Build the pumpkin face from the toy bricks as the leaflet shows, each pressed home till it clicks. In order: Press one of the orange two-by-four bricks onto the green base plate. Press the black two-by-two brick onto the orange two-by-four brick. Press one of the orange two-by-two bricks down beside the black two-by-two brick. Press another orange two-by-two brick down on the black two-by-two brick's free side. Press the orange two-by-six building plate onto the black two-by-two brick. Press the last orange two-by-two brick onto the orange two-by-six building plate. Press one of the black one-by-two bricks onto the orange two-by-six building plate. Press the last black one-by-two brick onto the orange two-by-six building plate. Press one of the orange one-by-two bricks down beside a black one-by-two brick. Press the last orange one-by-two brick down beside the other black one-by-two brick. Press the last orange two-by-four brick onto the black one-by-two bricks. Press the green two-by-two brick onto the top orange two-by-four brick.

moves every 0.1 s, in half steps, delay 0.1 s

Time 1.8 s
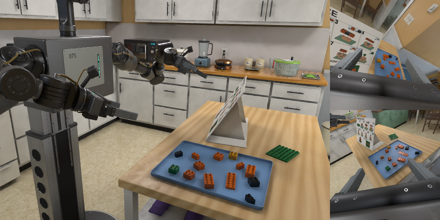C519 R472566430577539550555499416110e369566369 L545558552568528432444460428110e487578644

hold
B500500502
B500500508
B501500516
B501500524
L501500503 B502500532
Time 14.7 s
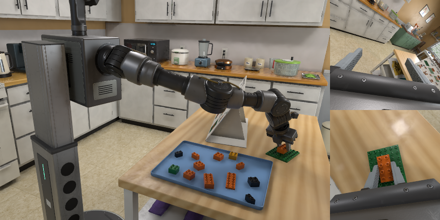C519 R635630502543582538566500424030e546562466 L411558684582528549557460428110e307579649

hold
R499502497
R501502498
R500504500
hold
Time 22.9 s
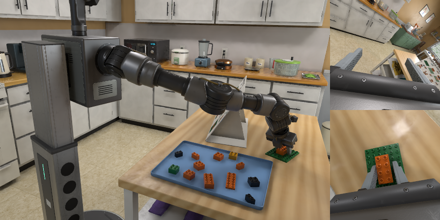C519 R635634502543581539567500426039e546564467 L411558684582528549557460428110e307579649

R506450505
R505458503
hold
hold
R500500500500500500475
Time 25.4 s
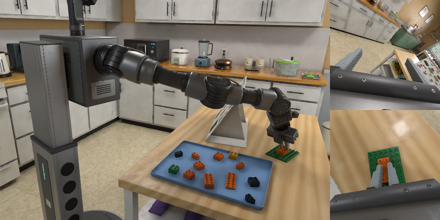C519 R636629502542582539568500426014e548561471 L409559684583527549556460428110e307579649

R505522504496500503500
R505504504500500500500
R504494506
R502486501500500500534 L505498498
hold
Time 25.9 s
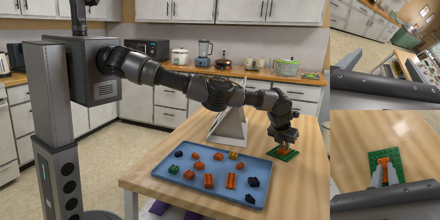C519 R636629503542582539568501427014e547561468 L411558684582528549557460428110e307579649

R498490499
R498498499
hold
hold
R500502500
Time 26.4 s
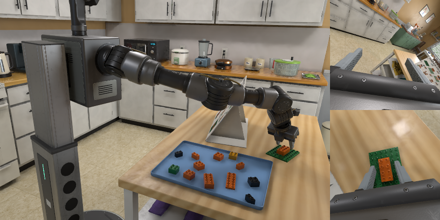C519 R636627502542582539568500426048e547560468 L411558684582528549557460428110e307578649

R496510500
R492522498
R493526497
R495522496
R496512498
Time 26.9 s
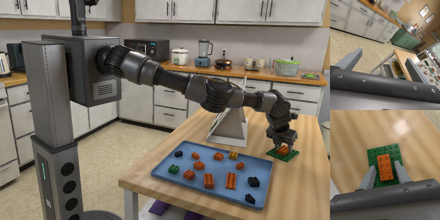C519 R635631502542582539568500426048e546562467 L411558684583528549557460428110e307578649

hold
hold
R500500500500500500460
R500500500500500500460 L500500500
R500500500500500500460
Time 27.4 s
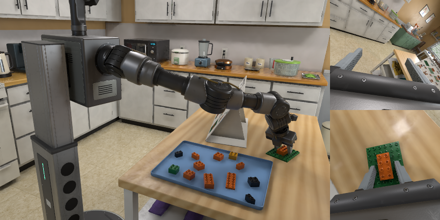C519 R634633502542582539568500426044e546563466 L410558684582528549557460428110e307579649

R501500498501500498463
R500500500
R500500500500500500500
hold
hold
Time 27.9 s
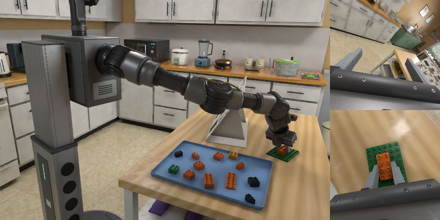C519 R635632502542582539568500426030e545563466 L411558684582528549557460428110e307579649

hold
R500476500
R495454496
R476442480500494500500
R448446465500488500500
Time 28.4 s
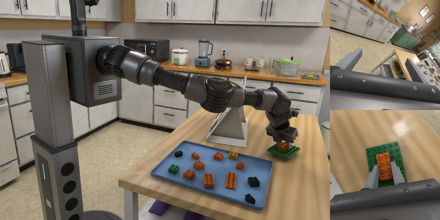C519 R634627501542582539568500427030e545561463 L411558684582528549557460428110e307579649

R427460448500482500500
R411478440500478500500
R400488449500476500500 L498500499
R394490461502474501500e457362436
R387492473501474503500e460370459
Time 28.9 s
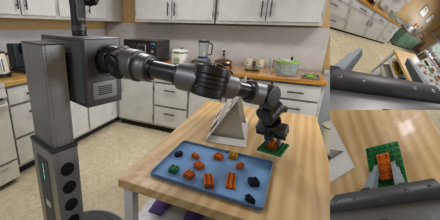C519 R613619488536582545579498439030e534543438 L411558683583528549556460428110e307579649

R383492476501478503500
R382496484501480503500
R383496491504480502500 L501498498
R385498505502480501500
R385498519502482501500
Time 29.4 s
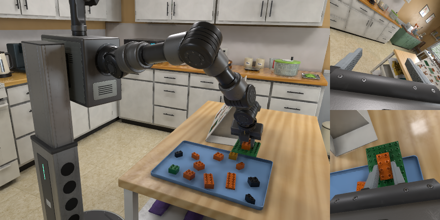C519 R583618484526582551589500455030e524517431 L410558684582528549557460428110e307579649

R387498533500484500500
R393500540500486500500
R396500546499486502500
R399500554501488503500
R405500561502490501500
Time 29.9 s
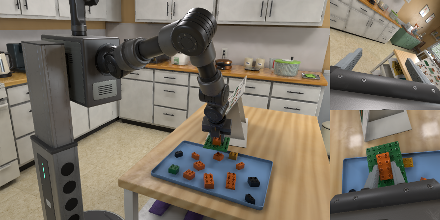C519 R555617494519582554595500467030e519508429 L410558684582528549557460428110e307579649

R409502570502490501500
R423502579500492500500
R436502589
R456502599
R474504607501502503500
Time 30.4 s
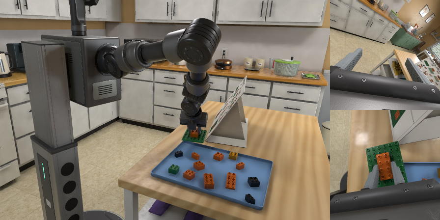C519 R535618515516582555596500473030e523514431 L410558684582528549557460428110e307578649

R490504610499506502500
R502506609500508500500
R508516596501508498500
R508532581500506500500
R503548550
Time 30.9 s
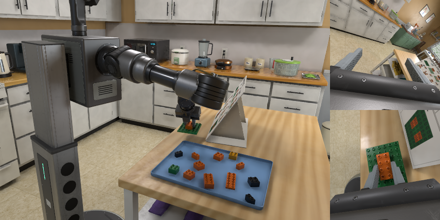C519 R533621542518581555595500468030e535552441 L411558684582528549557460428110e307578649

R500556524498502499500
R497548505
R498534499
R501518498
R501508498
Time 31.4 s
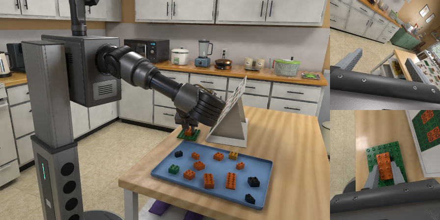C519 R534632547519582554594500467030e535568448 L410558684582528549557460428110e307579649

hold
hold
R500500500500500500518
hold
hold
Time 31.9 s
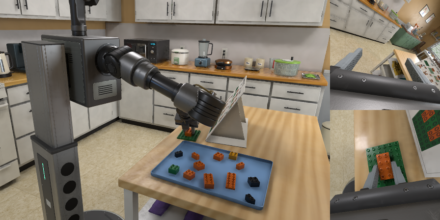C519 R534633547519582554594500467040e535568448 L410558684582528549557460428110e307579649

hold
R500496500
R500478500
R500458500
R500444500
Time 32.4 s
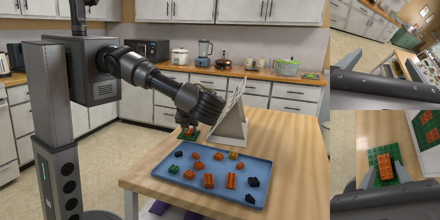C519 R534630547519582554594500467048e536567448 L411558684582528549557460428110e307579649

R500438500
R500448500
R500466500500500500500
R500484500
hold
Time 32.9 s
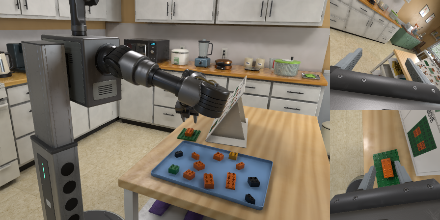C519 R534617547519582554594500467048e539561450 L410558684582528549557460428110e307579649

hold
hold
B500500498
B500500491
B500500480
L503500499 B500500469
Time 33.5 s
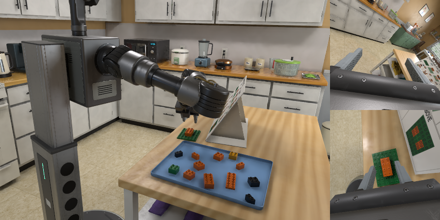C519 R534617545520582554594500465048e538561449 L413558684583528548555460427110e308579650

R501500498 B500500459
B500500451
L503498499 B500500443
R499498497 B500500435
B500500430
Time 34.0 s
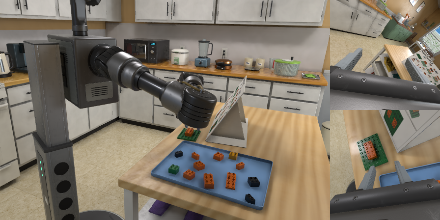C519 R535617520529582550586500449048e524561428 L441558678591528532541460418110e330578663

L501500498 B500500426
B500500423
R501500498 B500500421
B500500421
B500500421
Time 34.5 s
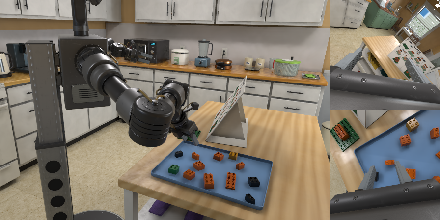C519 R528617481542582539568500427048e491561396 L483559660596528505516460410110e371578677

B500500424
B500500427
B500500432
R499500502 B500500439
B500500446
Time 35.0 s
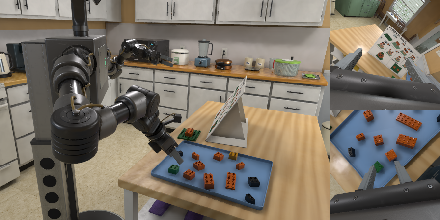C519 R511617448551582527546500411048e451560376 L516558632594528479491460409110e414578679

L499500502 B500500455
B499500465
B499500475
R501500503 L496500503 B500500485
hold
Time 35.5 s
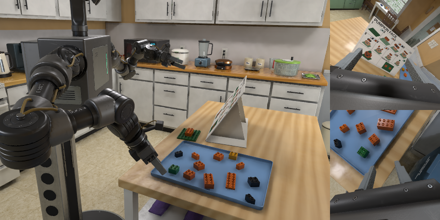C519 R498617433554582519533500406048e427561369 L529558615590528466479460411110e437578675

L501500503
hold
hold
hold
hold
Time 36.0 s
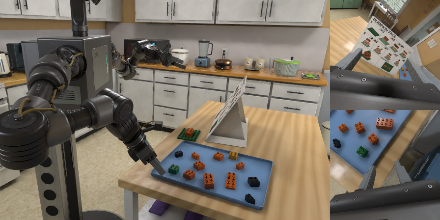C519 R498617433554582519533500405048e426561369 L530558615590528466478460411110e439579675

hold
R523498502500502500500
R548498505500504500500
R578498508501508498500
R597498510501510498500e584526533
R608496511501510498500e592504535
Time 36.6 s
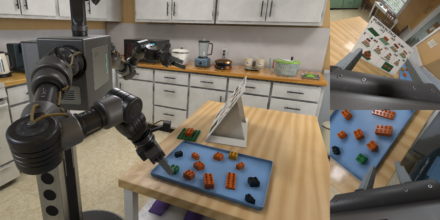C519 R507617434555581518530500405048e434567373 L529558615590528466478460411110e438578675

R612496511499512497500e590506538
R609498512499512497500e586506543
R607498513499510497500e580500542
R610498510499510497500
R610502510499512497500
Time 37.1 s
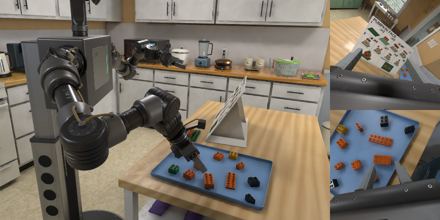C519 R536616437558581513521500402048e457568382 L530558615590528466479460411110e438578675

R609504512501512498500
R609504512501512498500
R608506509499512497500
R604510509499510497500
R593516509499510497500
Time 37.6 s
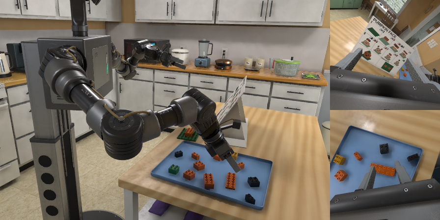C519 R565617440559580507511500401048e475570397 L530558615590528466479460411110e438578675

R578520508500508496500
R551524504500506496500
R524528500
R507518499
R501508498
